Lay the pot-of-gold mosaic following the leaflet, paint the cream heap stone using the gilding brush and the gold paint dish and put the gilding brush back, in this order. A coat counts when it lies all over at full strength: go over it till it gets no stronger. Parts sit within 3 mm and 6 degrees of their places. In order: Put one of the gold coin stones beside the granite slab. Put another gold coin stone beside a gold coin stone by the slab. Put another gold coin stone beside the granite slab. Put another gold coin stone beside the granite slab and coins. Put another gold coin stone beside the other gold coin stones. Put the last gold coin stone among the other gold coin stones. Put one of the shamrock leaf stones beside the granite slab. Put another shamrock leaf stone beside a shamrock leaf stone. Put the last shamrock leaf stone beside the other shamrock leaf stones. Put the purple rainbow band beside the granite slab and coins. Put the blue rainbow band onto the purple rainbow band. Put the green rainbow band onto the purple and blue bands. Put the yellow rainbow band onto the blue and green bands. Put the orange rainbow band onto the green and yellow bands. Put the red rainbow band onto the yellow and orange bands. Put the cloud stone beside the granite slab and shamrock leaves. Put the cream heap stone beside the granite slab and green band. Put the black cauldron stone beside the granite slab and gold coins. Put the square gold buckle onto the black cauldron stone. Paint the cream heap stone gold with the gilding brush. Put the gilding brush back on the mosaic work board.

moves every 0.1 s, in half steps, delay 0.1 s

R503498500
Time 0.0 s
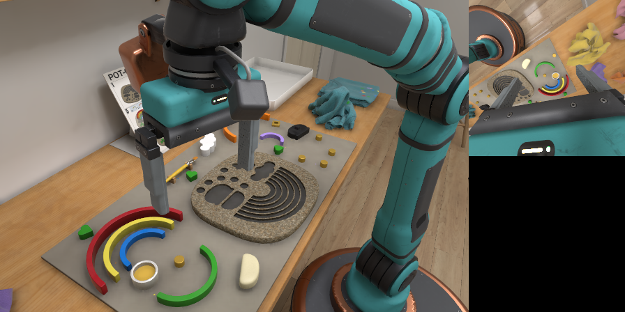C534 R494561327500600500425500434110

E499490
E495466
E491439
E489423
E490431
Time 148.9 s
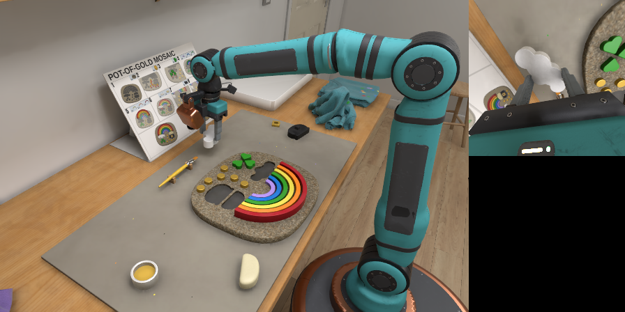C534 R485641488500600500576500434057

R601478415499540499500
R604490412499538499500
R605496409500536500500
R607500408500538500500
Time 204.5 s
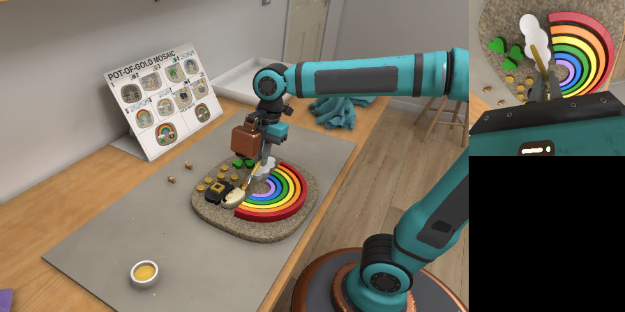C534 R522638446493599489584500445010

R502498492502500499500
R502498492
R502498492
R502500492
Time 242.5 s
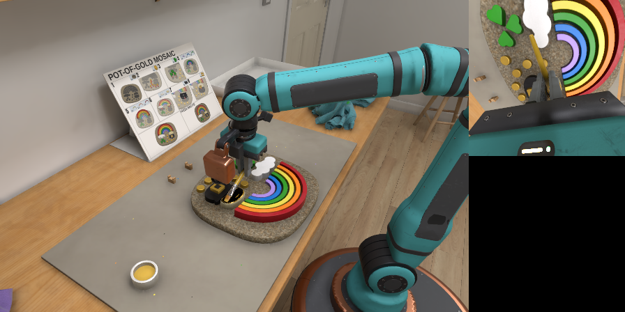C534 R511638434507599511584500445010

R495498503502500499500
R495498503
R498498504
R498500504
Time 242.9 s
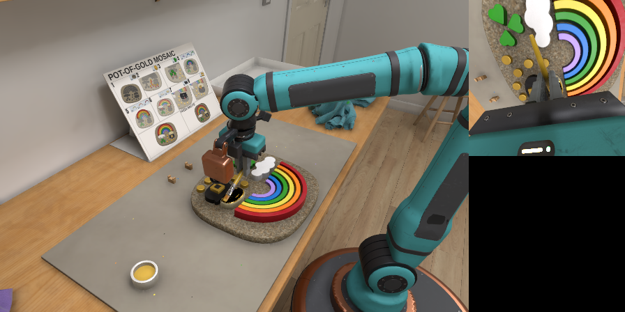C534 R510638435507599511584500445010

R498500504
R498500504
R498498504
hold
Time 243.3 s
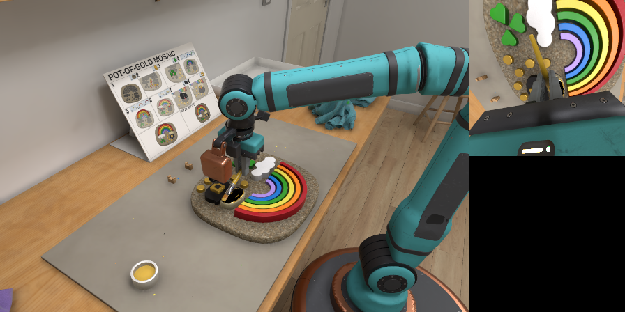C534 R509638435507599511584500445010

R502498499
R507498496
R510498493
R510498493
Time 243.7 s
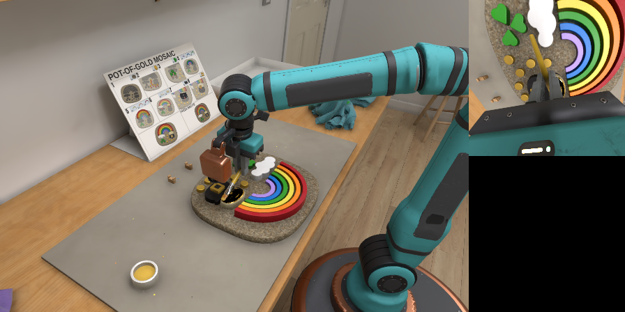C534 R509638436507599511584500445010

R508498495502500499500
R507498493
R508500495
R508500494
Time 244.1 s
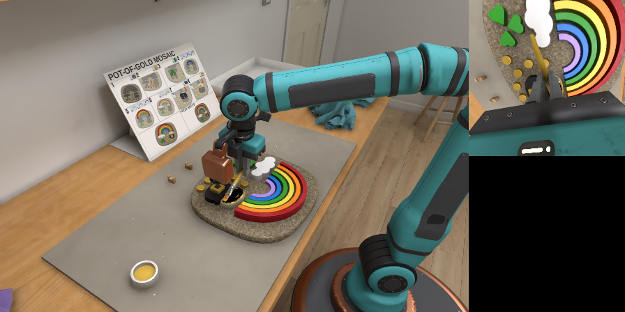C534 R510638435508599512584500445010

R508500494
R507498496
R506498498
R507498503
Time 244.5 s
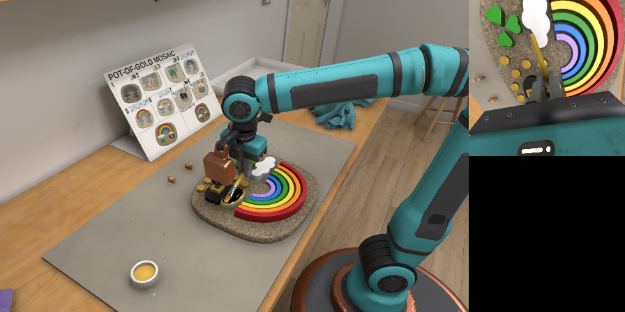C534 R511638434508599512584500445010

R508498504
R507498507
R506498506502500499500
R504498507
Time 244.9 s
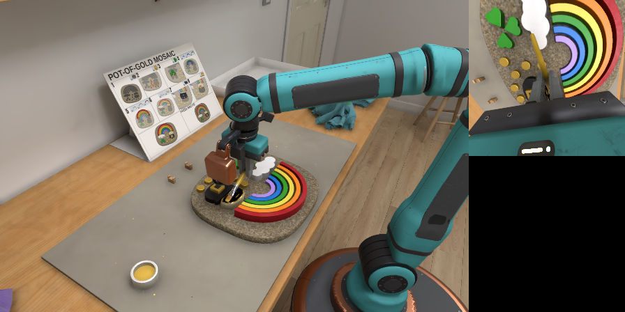C534 R512638434508599512584500445010

R504498507
R505498508
R506488506
R504478502
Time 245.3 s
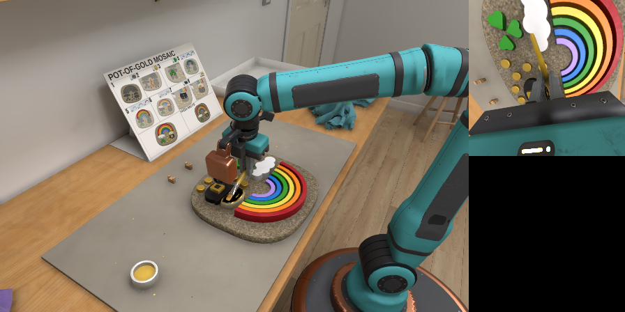C534 R512638436508599512584500445010

R502476499
R502486499
hold
hold
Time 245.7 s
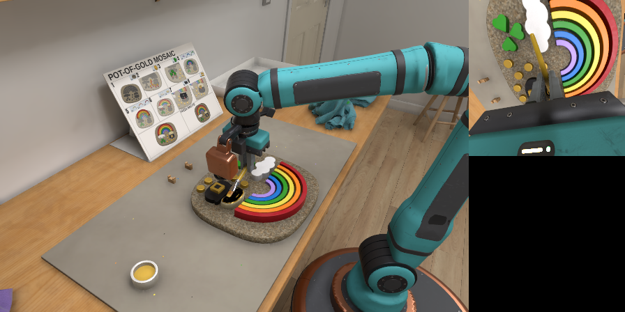C534 R512635436508599512584500445010

R497490517504500499500
R490480533508500497500
R484474544510500493500
R482476543510500493500
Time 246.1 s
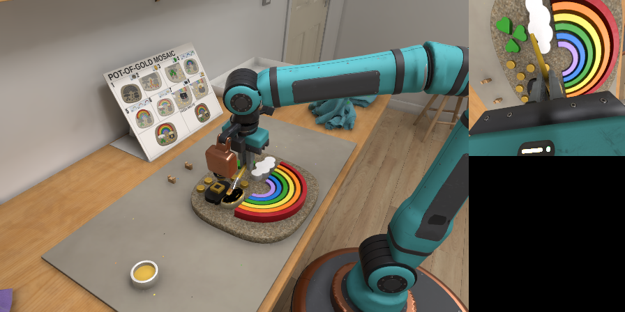C534 R512634438509599514584500445010

R488484529
hold
hold
R503498501
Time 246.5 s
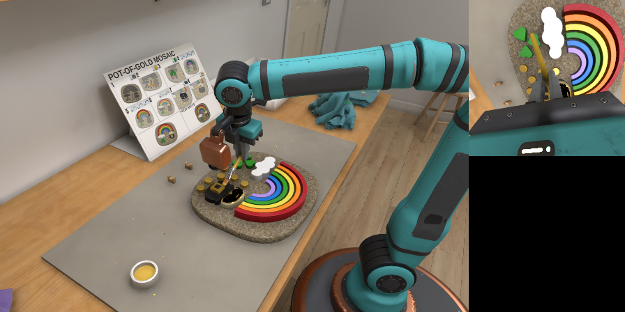C534 R509631444512598518584500445010

hold
R503494501
R502478499
R498460494
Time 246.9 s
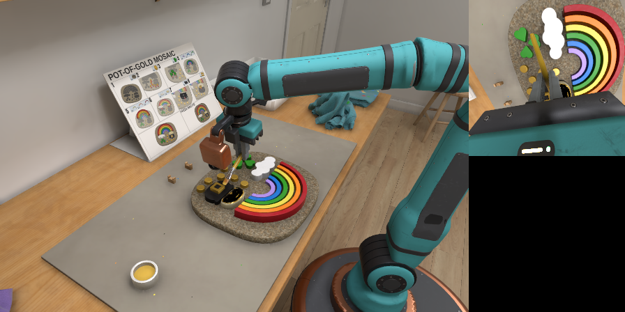C534 R509631444512598518584500445010

R476458460503500498500
R452466424508500495500
R431482392513500491500
R425488382513500491500
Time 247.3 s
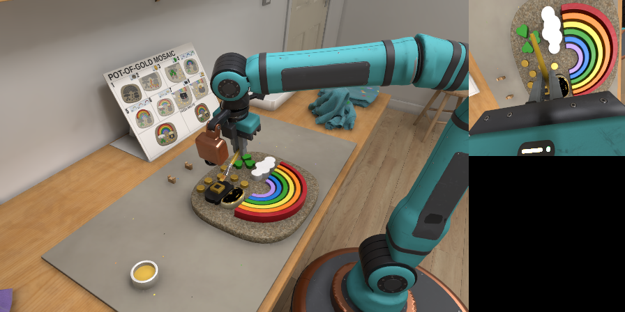C534 R506625439513597520584500445010

R426492379511500491500
R427494381509500492500
R427496381510500493500
R427498381510500493500
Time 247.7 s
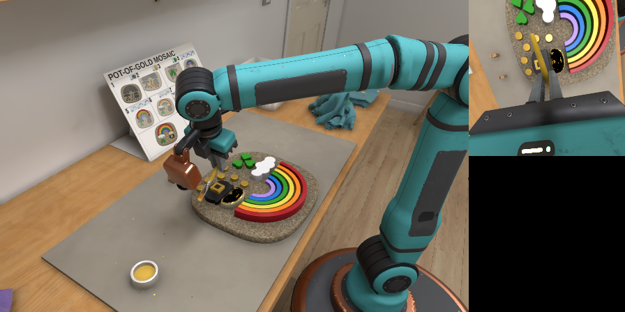C534 R492624419518594528584500445010

R427498381512500492500
R425500382512500492500
R426508383512500492500
R430518388510500493500
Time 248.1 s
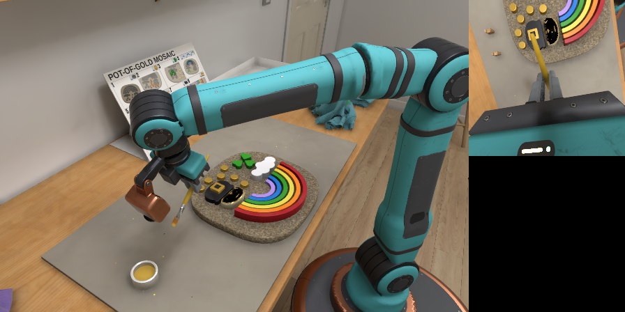C534 R479624398522591535584500445010

R443536406
R456546429
R477538458
R491518482500500500500
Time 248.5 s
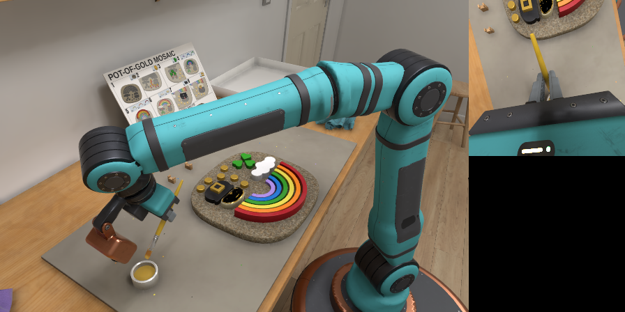C534 R468629381525589539584500445010

hold
hold
R502514499
R502530499
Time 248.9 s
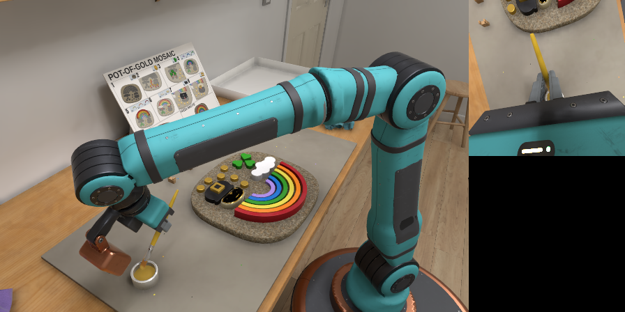C534 R467631379525589539584500445010

R502542499
R503538501
R503524501
hold
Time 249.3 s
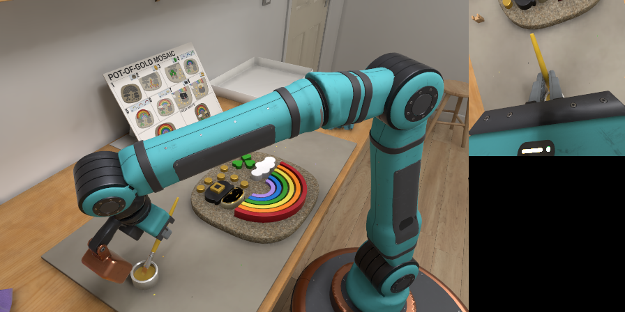C534 R466638379525588539584500445010

hold
hold
hold
R503472501
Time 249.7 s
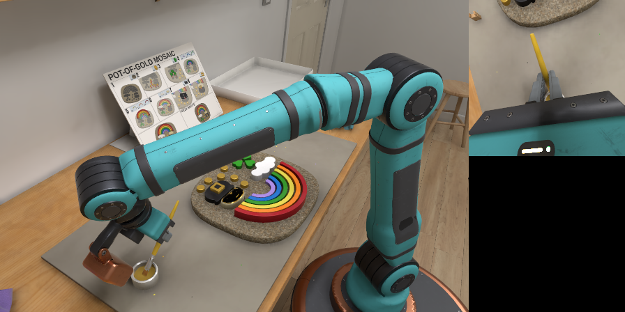C534 R466639379525589539584500445010

R506448506
R529432534498500501500
R554438565497502502500
R577458593493502504500
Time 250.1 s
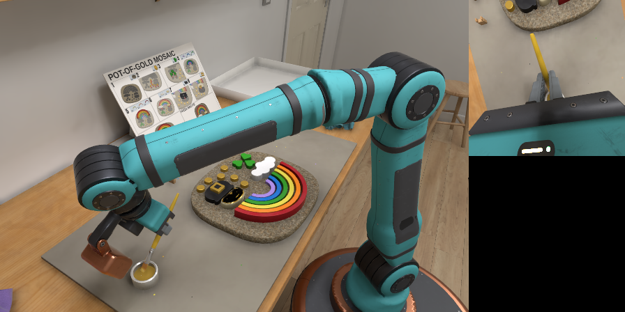C534 R467633380525589539584500446010

R582476604488500508500
R585492607488500508500
R585496607488500508500
R586498606491500508500
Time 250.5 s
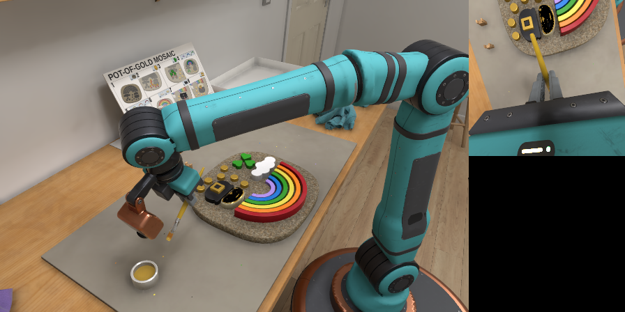C534 R480628397522592533584500445010

R587498606491500508500
R588498607491500508500
R586498609490500507500
R585498607490500507500
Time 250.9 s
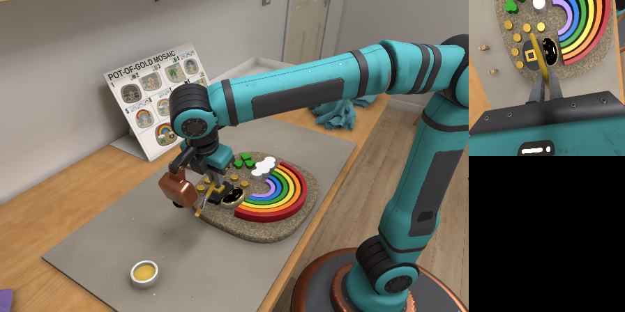C534 R495628415518594528583500445010

R585498607490500507500
R585502607491500508500
R583508603490500507500
R568518584
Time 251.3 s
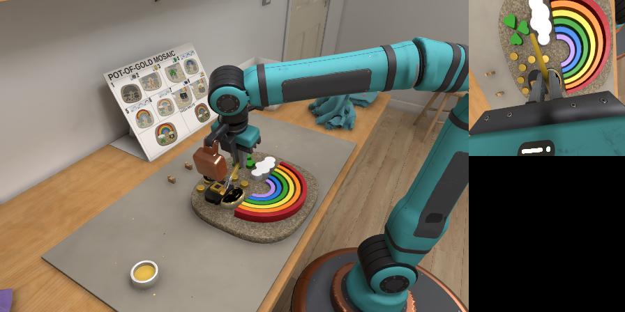C534 R509628434514597521583500445010

R550526561
R527520533
hold
R504500502501500502500
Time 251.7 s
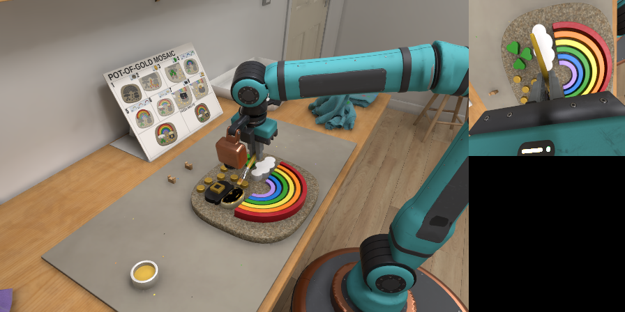C534 R519632446512598518583499445010

hold
hold
R502504499
R502510499
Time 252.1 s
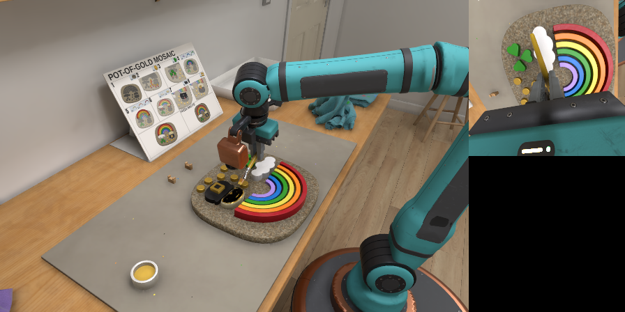C534 R519633447512598518583500445010

R503516498
R503516498
R503512498
R502506499
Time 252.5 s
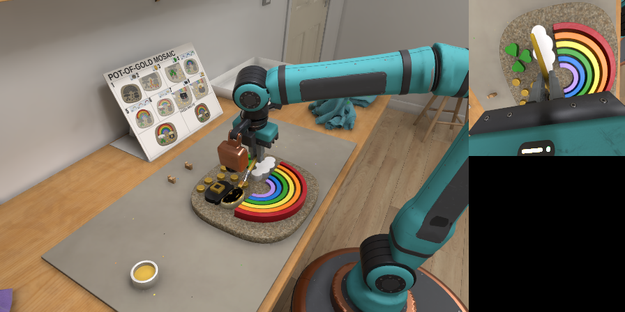C534 R520635446512598518583500445010

R498502501
R496502505
R494502506
R496502505
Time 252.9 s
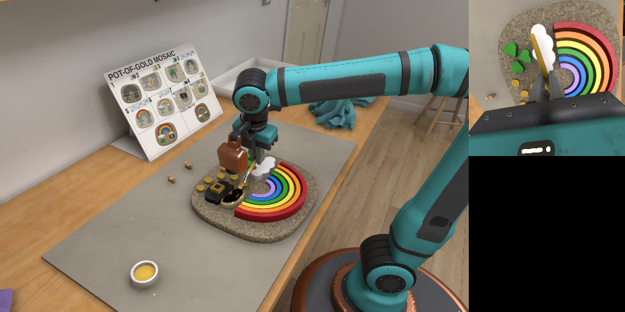C534 R519636447512598518583500445010

R497502502
R497502502502500499500
R496502501
R494502499
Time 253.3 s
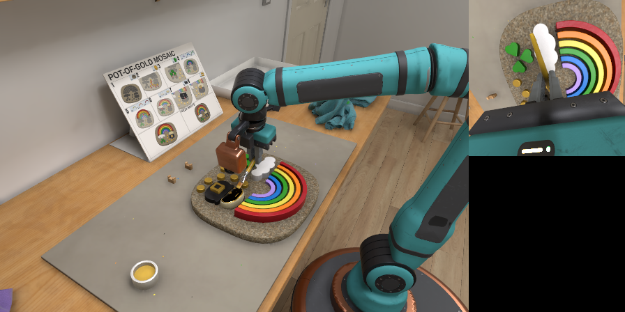C534 R518637448512598518584500445010

R495500496
R495500496
R497500495
R497500495
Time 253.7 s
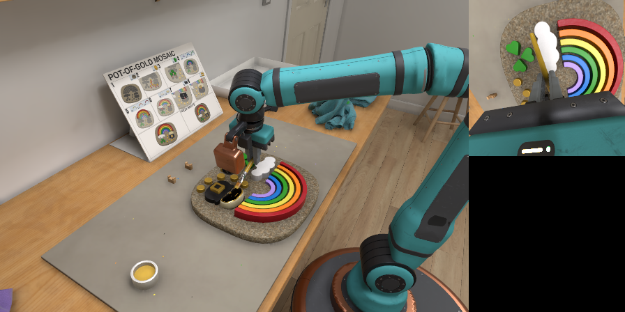C534 R517637447512598518584500445010

R498500494
R498498494
R498498494502500499500
R500498493
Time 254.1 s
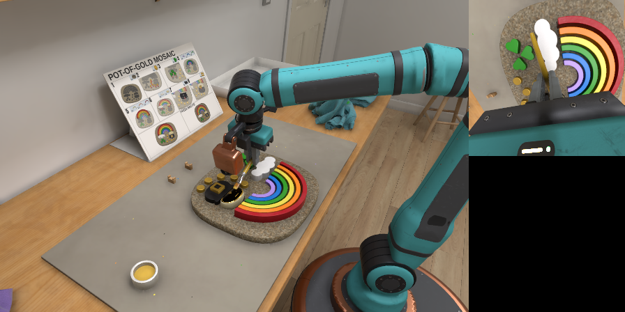C534 R516637447512598518584500445010

R499500491
R499500491
R499500491
R500500493
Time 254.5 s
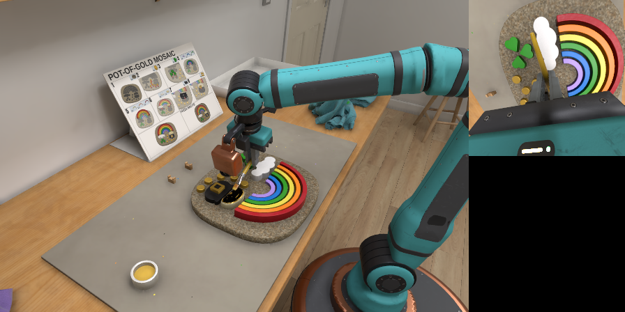C534 R516637445512597519583500445010

R502500492
R502498492502500499500
R502498492
R502498492
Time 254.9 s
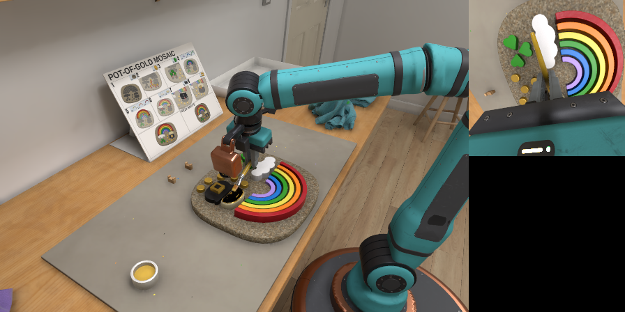C534 R516637444512597519583500445010

R500500493
R500500493
R498500494
R498500494
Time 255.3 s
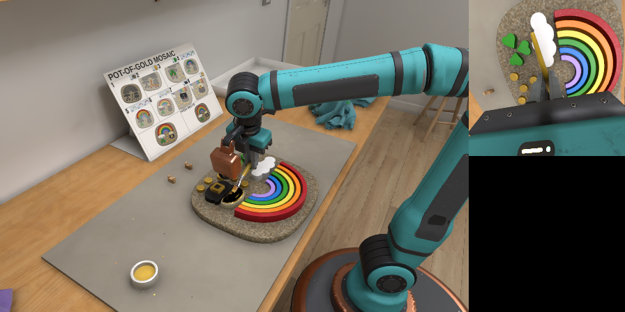C534 R516637443513597519583500445010

R498500494
R497500492502500499500
R497498492
R497500492
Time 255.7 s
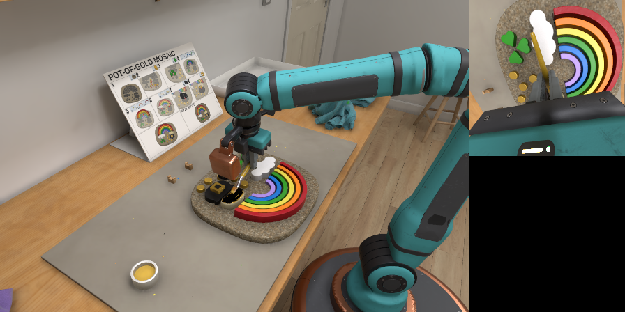C534 R515637442513597519583500445010

R498500494
R498500494
R498500494
R498500494
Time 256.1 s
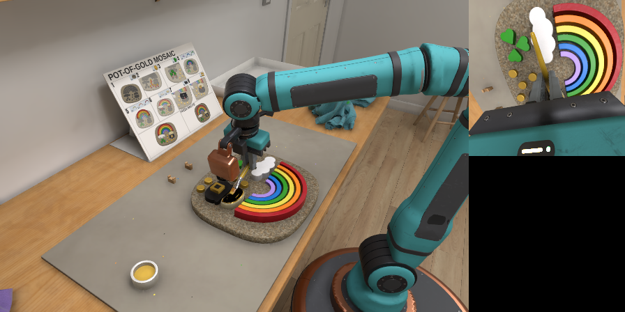C534 R514637441513597520583500445010

R498500494502500499500
R498498494
R497498492
hold
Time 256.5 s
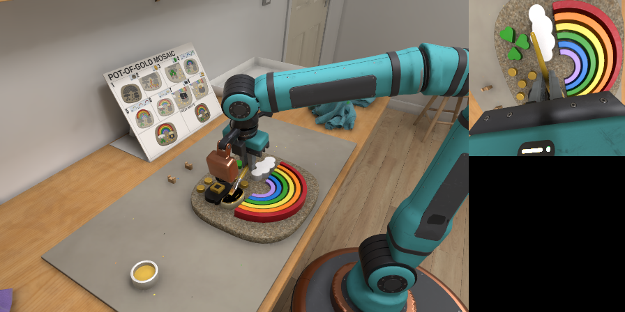C534 R514637440513597520583500445010

R498500494
R498500494
R497500492
R497498492
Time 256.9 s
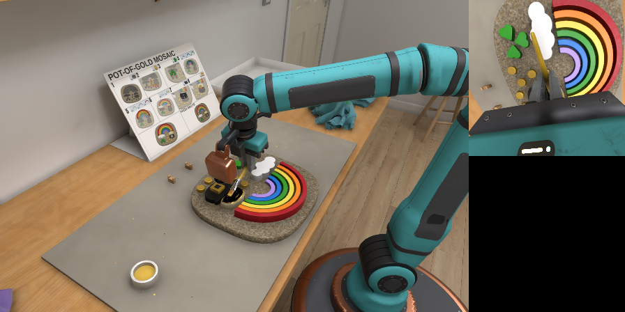C534 R513637439513597520583500445010

R498498494
R498498494503500501500
R498498494
R498498494
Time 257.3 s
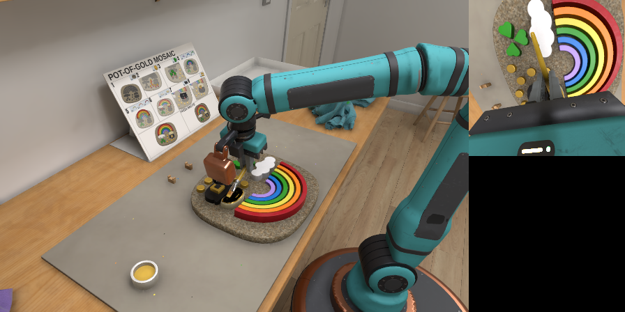C534 R512637438513597520583500445010

R498500494
R501500494
R503500493
R504498492502500499500
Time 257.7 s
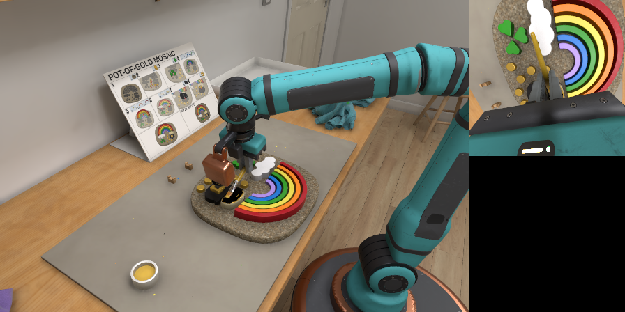C534 R512637437513597521583501445010

R504498492
R503498493
hold
hold
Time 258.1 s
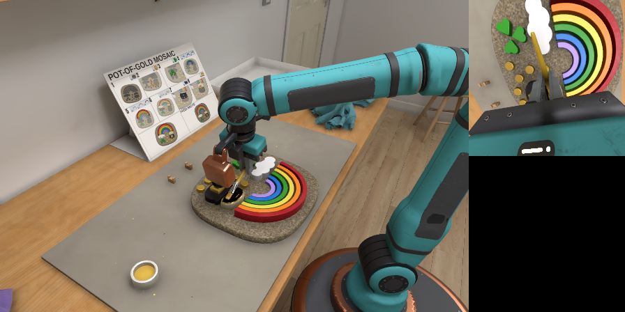C534 R512637436513597521583501445010

hold
R504498499
R507498500
R510498501
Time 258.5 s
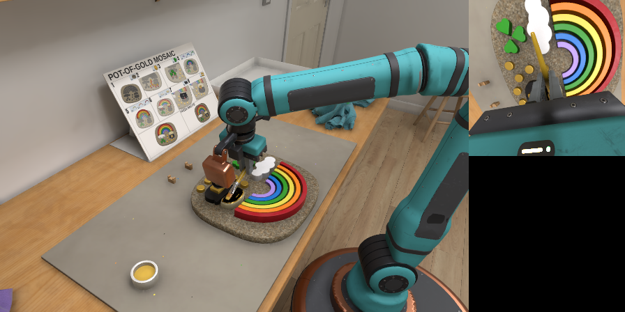C534 R512637436514597521583500445010

R510500501
R510500501
R508500502502500499500
R508498502
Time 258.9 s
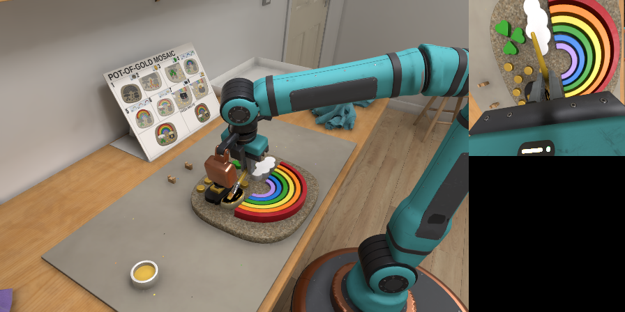C534 R513637436513597521583501445010

R508498504
R506498506
R506498506
R506498506
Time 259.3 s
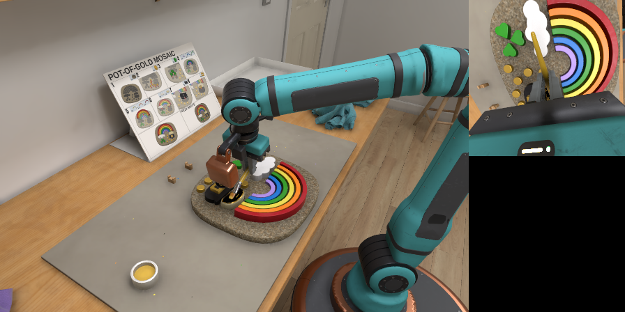C534 R514637437514597522583500445010

R506498506502500499500
R506498506
R506498506
R506498506
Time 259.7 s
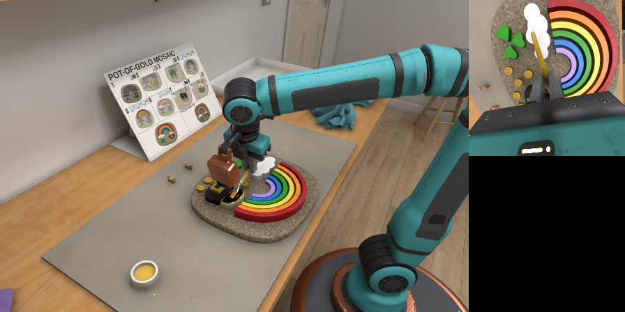C534 R515637438514597522583500445010

R506498506
R506498506
R506498506
R506500506
